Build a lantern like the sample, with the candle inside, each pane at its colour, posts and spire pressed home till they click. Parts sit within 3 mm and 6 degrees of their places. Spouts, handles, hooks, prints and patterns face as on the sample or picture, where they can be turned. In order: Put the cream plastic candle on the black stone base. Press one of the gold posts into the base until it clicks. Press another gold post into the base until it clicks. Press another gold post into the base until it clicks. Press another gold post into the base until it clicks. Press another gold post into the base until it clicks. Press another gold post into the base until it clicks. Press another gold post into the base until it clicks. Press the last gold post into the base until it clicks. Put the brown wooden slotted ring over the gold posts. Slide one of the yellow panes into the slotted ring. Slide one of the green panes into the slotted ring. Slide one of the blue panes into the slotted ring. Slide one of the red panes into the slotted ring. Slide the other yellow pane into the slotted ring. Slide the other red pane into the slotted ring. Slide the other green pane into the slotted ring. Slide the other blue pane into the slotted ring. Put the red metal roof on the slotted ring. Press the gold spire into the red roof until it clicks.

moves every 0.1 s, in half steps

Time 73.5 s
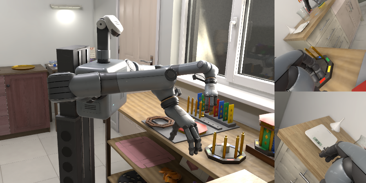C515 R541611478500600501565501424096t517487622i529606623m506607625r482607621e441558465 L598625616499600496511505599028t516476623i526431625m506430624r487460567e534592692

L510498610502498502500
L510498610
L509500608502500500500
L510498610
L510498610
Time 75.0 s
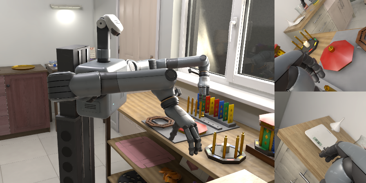C515 R541611478500600501565501424096t517487622i529606623m506607625r482607621e441558465 L603629675499600498510502599028t516476623i526431625m506430624r487460567e522583702

L500520500
L502538502
L502542502
L502534500t500498500i500503500m500503500
L500522498t500496500i500505500m500505500
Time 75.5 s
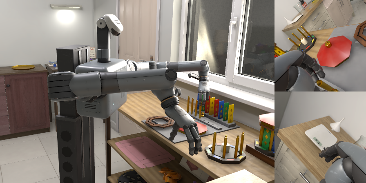C515 R541611478500600501565501424096t517487622i529606623m506607625r482607621e441558465 L604637675499600498510502599026t517475623i525433625m506432624r487460567e523587701

Lt500496500
L498500500t500496500i500505500m500505500
Lt500497500i500505500m500505500
Lt500497500i500505500m500505500
Lt500496500i500505500m500505500
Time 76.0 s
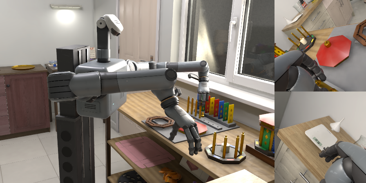C515 R541611478500600501565501424096t517487622i529606623m506607625r482607621e441558465 L603638675499600498510502599012t517469623i525440625m506440625r487460567e522587701

Lt500496500i500505500m500505500
Lt500496500i499505500m500505500
Lt500496500i499506500m500505500
Lt500498499i500502499m500501499
Lt501492497i500503498m500503498r500500498
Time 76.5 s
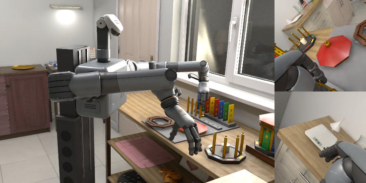C515 R541611478500600501565501424096t517487622i529606623m506607625r482607621e441558465 L603638675499600498510502599006t516467624i524445625m506444625r487460566e522587701

L500492500t502485495i500505497m500505497r500500497
L500482500t502484495i499507497m500506497
L500474500m500507496r500500497
L500474500i499508497r500500497
L500482500r500500497
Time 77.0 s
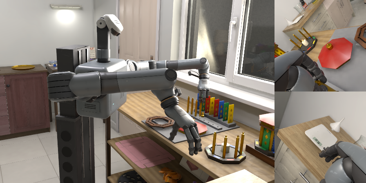C515 R541611478500600501565501424096t517487622i529606623m506607625r482607621e441558465 L603633675499600498510502599003t517464623i524445624m506444624r487460562e522586702

Lm500507497r500500497
hold
Lr500499497
L500498498
L501486494500498500500
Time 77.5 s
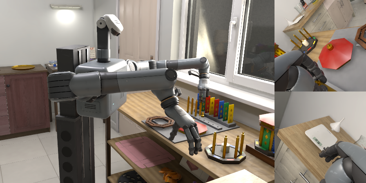C515 R541611478500600501565501424096t517487622i529606623m506607625r482607621e441558465 L604632675499600498510502599003t517464623i524445624m506444624r487459558e523585702

L502470486r500499499
L509466460500498500500
L514474429500496500500e515492492
L519486406500494500500e520502487
L522496396500494500500
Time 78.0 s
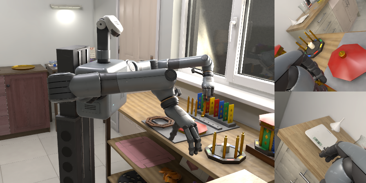C515 R541611478500600501565501424096t517487622i529606623m506607625r482607621e441559465 L607626658499600498506502600003t517464623i524445624m506444624r487458557e526584700

L523500392500494498500
L523502392500494498500
L523502392498494498500
L523502392498494498500
L523502392500494500500
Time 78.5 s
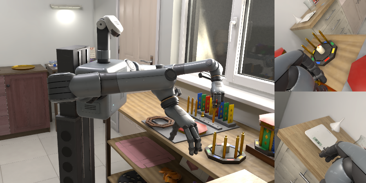C515 R541611478500600501565500424096t517487622i529606623m506607625r482607621e441559465 L613626628500600498501502600003t517464623i524445624m506444624r487458557e536591690

L523500392500494500500
L523500392498494498500e541510446
L523502392498494498500e538508442
L523502392500494498500e539504436
L523502392500494498500
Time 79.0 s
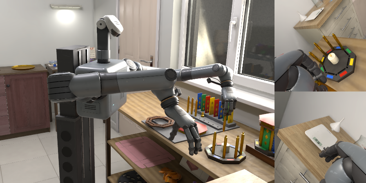C515 R541611478500600501565500424096t517487622i529606623m506607625r482607621e441559465 L619627598500600498495502600003t517464623i524445624m506444624r487458557e547593674

L523500394500494498500
L523502394498494498500
L522508400498494498500
L518516413500494500500
L514526441t500487495r500499500
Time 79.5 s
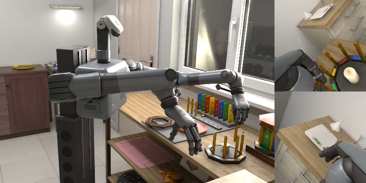C515 R541611478500600501565501424096t517487622i529606623m506607625r482607621e441559465 L624629571500600498490502600003t517464623i524445624m506444624r486458557e555593652

L508534471500498498500
L503526492
L500510502
R500500502
hold
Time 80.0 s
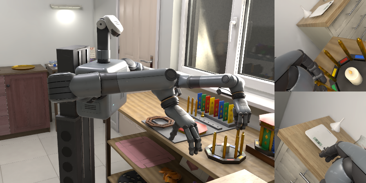C515 R542611478500600501565501424096t517487622i529606623m506607625r482607621e441559465 L625633570500600498490502599003t516464623i524445624m506444624r486457557e555595649

R500500498
L500506500496500499500
L500514500493500497500
L500518502493502497500t502487496m500508496
L500520502
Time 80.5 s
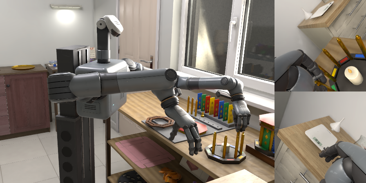C515 R542611478500600501565501424096t517487622i529606623m506607625r482607621e441559465 L625636570502600494490506599003t516465623i524445624m506444624r486457557e554597650

L500514500
hold
R498500500
L498500500
Lt502485495
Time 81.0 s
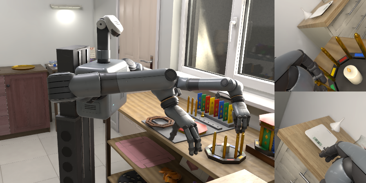C515 R541611478500600501565501424096t517487622i529606623m506607625r482607621e441558465 L625638569502600494491506599003t516465623i524445624m506444624r486457557e554598650

L500508500t503476490i499512495m500513493
L500516500t504472488i499514494m500514492
L500522500m500515492
L500528502i499514494
L500530502
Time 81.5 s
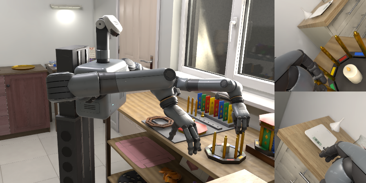C515 R541611478500600501565500424096t517487622i529606623m506607625r482607621e441558465 L625639569503600493490507599001t516463622i524446624m506445624r486457557e554599650

hold
L500528500
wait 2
L500512500
L500494500
L500490500
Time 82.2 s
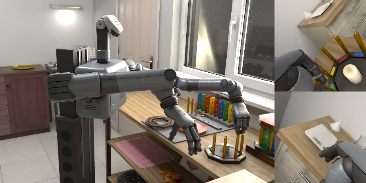C515 R541612478500600501565501424096t517487622i529606623m506607625r482607621e441559465 L625638569502600494490506599002t516463623i524446624m506444624r486457557e554599650

hold
hold
hold
R500500502 L500492500
hold
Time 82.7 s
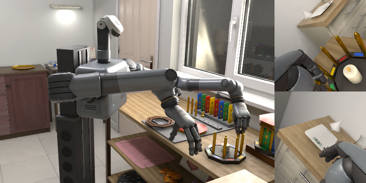C515 R542611478500600501565501424096t517487622i529606623m506607625r482607621e441559465 L625638569502600494491506599002t516463623i524446624m506444624r486457557e554599650

L498492500
hold
Lt503477491i499513495m500513494
L498494500t501490497i500505498m500505498
L498498500t500501500i500500499m500500499
Lt500501500i500499500m500499500
Lt500501500i500499500m500498500
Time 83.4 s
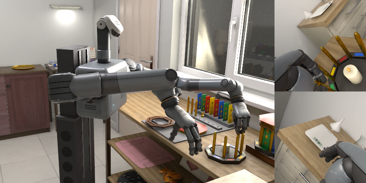C515 R542611478500600501565501424096t517487622i529606623m506607625r482607621e441559465 L625638569502600494490506599006t516466623i524444624m506442625r486457557e554599650

R498500498 Lt500501500i500498500m500498500
Lt500504499i500495499m500496499
L500502500t500511500i501488500m500489499r500502504
Lt501509500i501489500r500503507
Lt501505501r500502507
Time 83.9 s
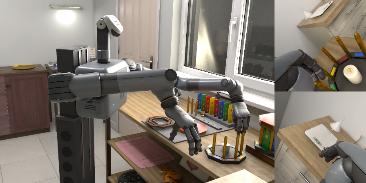C515 R541612478500600501565501424096t517487622i529606623m506607625r482607621e441559465 L625638569502600494490506599025t516474623i525434624m506432624r487459561e554598650

Lm500499500r500501505
Lr500500503
L498484500r500500502e503488506
L498466500
L499454504
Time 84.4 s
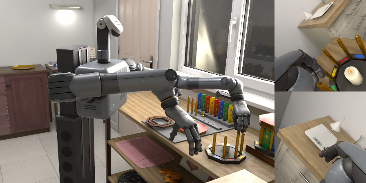C515 R542612478500600501565501424096t517487622i529606623m506607625r482607621e441559465 L625635569502600494491506599028t517475624i526431624m506431624r487460566e555596651

L498452512
L491460536500502500500
L485474565
L478486590502504502500
R501498504 L474494603502506502500
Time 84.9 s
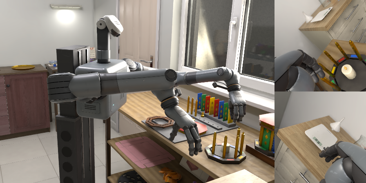C515 R541612478500600501565501424096t517487622i529606623m506607625r482607621e441559465 L622626582502600495492505600028t517475624i526431624m506431624r487460566e552595662

L475498607500506502500
L475500607500506502500e464492576
R498500498 L474498605502506502500
L474498605502506502500
L473498607
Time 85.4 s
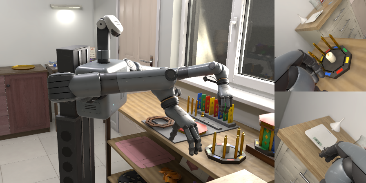C515 R541611478500600501565501424096t517487622i529606623m506607625r482607621e441558465 L615625611502600496497504600028t517475624i526431624m506431624r487460566e542593682

L475498607500506502500
L475498607502506502500
L475500607502506502500
L473498607502506502500
L475498607500506502500e457470538
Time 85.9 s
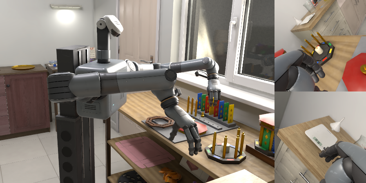C515 R541611478500600501565501424096t517487622i529606623m506607625r482607621e441558465 L608625640501600497502503600028t517475624i526431624m506431624r487460566e530589696

L475498607502504502500
L475498607502504502500
L474498605502506502500
L474498605502506502500
L476502598502506502500
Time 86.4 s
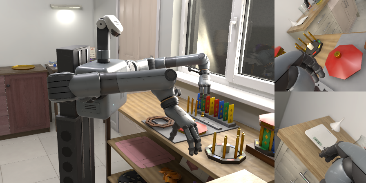C515 R541611478500600501565501424096t517487622i529606623m506607625r482607621e441558465 L602624669500600497507503600028t517475624i526431624m506431624r487460566e520581704

L478508588
L486516561500502502500
L493524533502502502500
L498520512
hold
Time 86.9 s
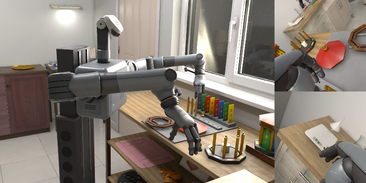C515 R541611478500600501565501424096t517487622i529606623m506607625r482607621e441558465 L598628684499600498510502600028t517475624i526431624m506431624r487460566e517581705

L500500500500500500500
hold
L500502500
L500516500
L502536500
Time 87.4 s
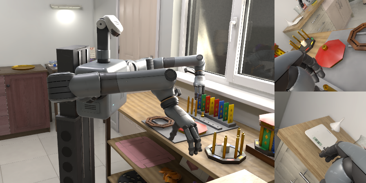C515 R541611478500600501565501424096t517487622i529606623m506607625r482607621e441558465 L599631684500600498510502600028t517475624i526431624m506431624r487460566e518582705

L500542500e502514498
Re502504500 L500536500t500498500m500501501e502508498
L500524500t500494500i500503501m500504501
R500500500 L500510500m500505500
L500500500t500495500i500504500m500506500
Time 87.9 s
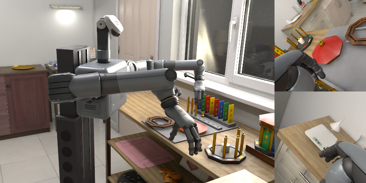C515 R541611478500600501565501424096t517487622i529606623m506607625r482607621e441559465 L599638684499600498509502600019t517470624i525434625m506435625r487460566e518585705

Lt500495500i499506500m500506500
Lt500495500i499506500m500505500
Lt500495500i499506500m500506500
Lt500495500i499507500m500506500
Lt500497500i499506500m500506500
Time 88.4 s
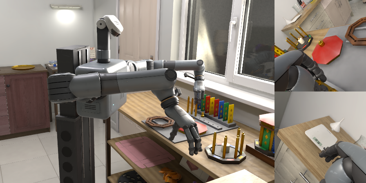C515 R541611478500600501565501424096t517487622i529606623m506607625r482607621e441559465 L599638684499600498509502600006t517465624i524442626m506443626r487460566e518585705

Lt500498499i500502499m500502499
Lt501491497i500503498m500504497r500500499
Lt501485494i500505497m500506496r500500497
L500494500t501482494i499508497m500508496
L500482498t501484494r500500497
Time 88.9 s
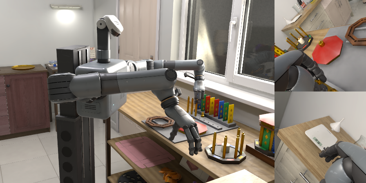C515 R542611478500600501565501424096t517487622i529606623m506607625r482607621e441559465 L599637684499600498509502600003t517463623i524443624m506444625r487460564e518584705

L500474498r500500497
L500474500r500500497
L500480500r500500497
hold
Lr500499497
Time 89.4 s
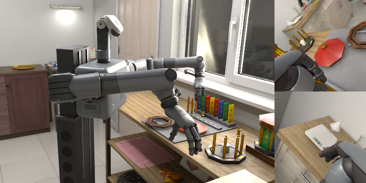C515 R541611478500600501565501424096t517487622i529606623m506607625r482607621e441559465 L599632684499600498510502600003t517463623i524443625m506444625r487459559e518582705

hold
hold
L499488496r500499499
L499472490
L498462470500498500500
L496464440498496500500
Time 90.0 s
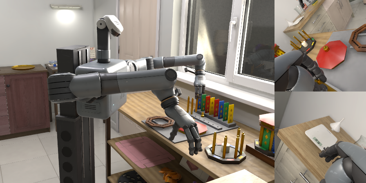C515 R542611478500600501565501424096t517487622i529606623m506607625r482607621e441559465 L598627681499600498509502600003t517463623i524443625m506444625r487458557e517580705

L496472416498496500500e496484503
L496482402500496500500e500488500
L495488396500494498500e502494500
L495490394498494498500e508502497
L493492396496494501500e513510494
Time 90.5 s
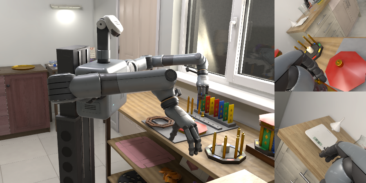C515 R541612478500600501565501424096t517487622i529606623m506607625r482607621e441559465 L597623655500600498504502600003t517463623i524443625m506444625r487458557e518578705

L495494394496494499500e517514492
L495500394498496498500e524516486
L495500394498496498500e530520482
L495500394498494498500
L495502394498494498500
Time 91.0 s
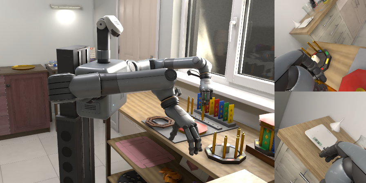C515 R541611478500600501565500424096t517487622i529606623m506607625r482607621e441559465 L595622626500600497499503600003t517463623i524443625m506444625r487458557e525583700

L493506394498494500500
L495510394498494500500
L495514396498494498500
L495514396498494498500
L493514396498496498500
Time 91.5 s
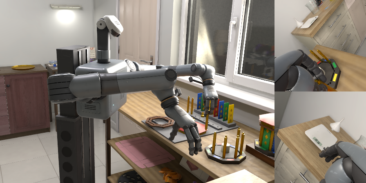C515 R541611478500600501565501424096t517487622i529606623m506607625r482607621e441559465 L593625597500600496494504600003t517463623i524443625m506444625r487458557e537592689

L493516396498496498500
L496518402498494498500
L497520409498494498500
L497526434e520514459
L499530464
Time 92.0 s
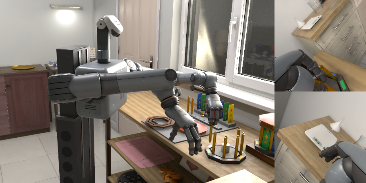C515 R541611478500600501565501424096t517487622i529606623m506607625r482607621e441559465 L592630572501600495490505599003t517463623i524443625m506444625r487458557e546598674

L500524486500498500500
hold
R500500502 L500502502
R500500500 L500498502498500498500
hold
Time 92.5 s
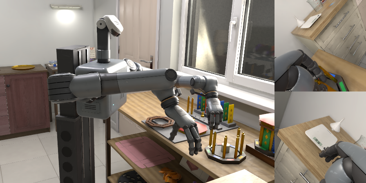C515 R542611478500600501565501424096t517487622i529606623m506607625r482607621e441559465 L592633570501600494489506599003t517463623i524443625m506444625r487458557e546599673

hold
L500506500
L500514500502502500500
L500520500
L500522502
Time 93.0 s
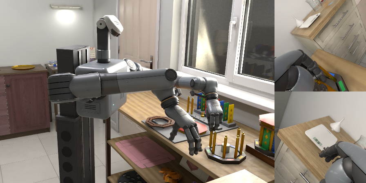C515 R542611478500600501565501424096t517487622i529606623m506607625r482607621e441559465 L592635570502600495490505599003t517463623i524443625m506444625r487458557e546600673

L500516502
R498500500
L500500500
hold
hold
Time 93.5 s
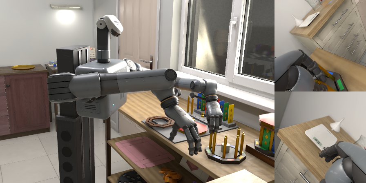C515 R541611478500600501565501424096t517487622i529606623m506607625r482607621e441559465 L592637570502600495490505599003t517463623i524443625m506444625r487458557e545601673

L500506500t503477490i499513495m500513493
L500514500t504472488i499515494m500515492r500499500
L500520500t504472487
L500528502i499515494m500515492
L500530502
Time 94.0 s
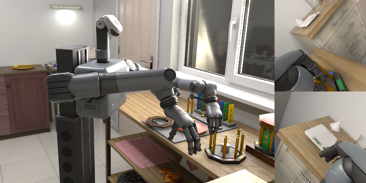C515 R541611478500600501565500424096t517487622i529606623m506607625r482607621e441559465 L592639570503600494490506599001t517462623i524443624m506444624r486457557e545602673

L500528502t503472487
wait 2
L500524502
L500508502
L500492502
L500490500
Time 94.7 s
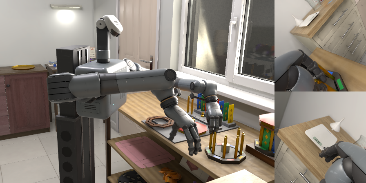C515 R541612478500600501565501424096t517487622i529606623m506607625r482607621e441559465 L592638570502600495490505599002t517462623i524443625m506444625r486457557e545602673

hold
hold
R498498500
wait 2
L498496500t502485494i499508497m500508496
L498498500t500501500i500501500m500501500
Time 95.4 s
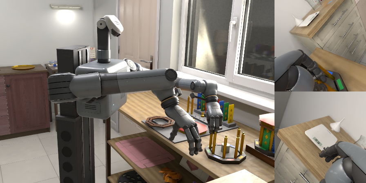C515 R542611478500600501565501424096t517487622i529606623m506607625r482607621e441559465 L592638570501600495490505599002t517462623i524443625m506444625r486457557e545601673

L500498500i500499500m500499500
Lt500501500i500498500m500498500
Lt500501499i500498499m500498499
Lt500502500i500497500m500498500
Lt500508500i501492500m500491500r500501504
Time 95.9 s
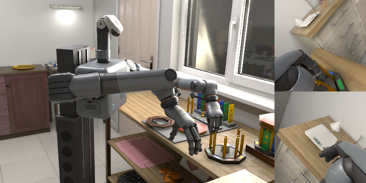C515 R541611478500600501565501424096t517487622i529606623m506607625r482607621e441559465 L592638570502600495490505599009t517466623i525440625m506441625r486457557e545601673

Lt500510500i501490500m500490500r500501505
Li501493500r500501505
Lt500504500r500501505
L498498500r500501504
L498482500r500501503
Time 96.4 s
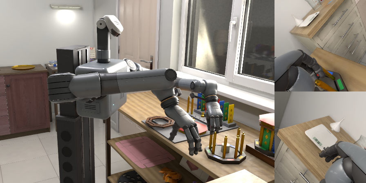C515 R541611478500600501565501424096t517487622i529606623m506607625r482607621e441559465 L592638570502600495490505599028t517475623i526431625m506431625r487459565e545601673

L500464502r500501502
L501456504
L500456512
L499464536500502500500
L499474563500504500500
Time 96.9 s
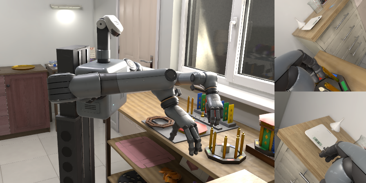C515 R541612478500600501565501424096t517487622i529606623m506607625r482607621e441559465 L592627574502600495491505599028t517476623i526431625m506431625r487460566e545597675

L500486587500504502500
L500494601500504502500
L501498605502506502500e454474563
L501498605502506502500e452470559
L501498605502506502500e451470553
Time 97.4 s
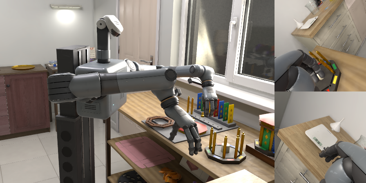C515 R541611478500600501565501424096t517487622i529606623m506607625r482607621e441559465 L592625600501600495495505600028t517476623i526431625m506431625r487460566e534591692

L501500605e452468547
L501498605502504502500e453466541
L501498605502506502500
L501498605502506502500
L501500607502504500500
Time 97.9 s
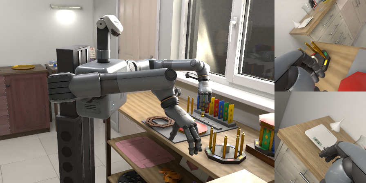C515 R541611478500600501565501424096t517487622i529606623m506607625r482607621e441559465 L593625629501600496500504600028t517476623i526431625m506431625r487460566e522582703

L501498607502504500500
L499498605502506502500
L501498603502506502500e479470509
Re502500500 L501500605502504502500e480474505
L501498605502504502500e485486506
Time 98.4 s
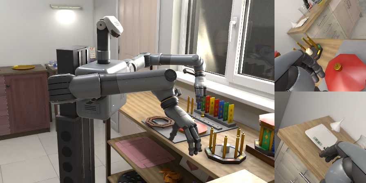C515 R541612478500600501565501424096t517487622i529606623m506607625r482607621e441559465 L593624657501600497504503600028t517476623i526431625m506431625r487460566e513574707

L499498605502504502500e488492504
L499500605502504502500e498500502
L501500603502506502500e504508499
L501504595e512512498
L499512581502504502500e510520497
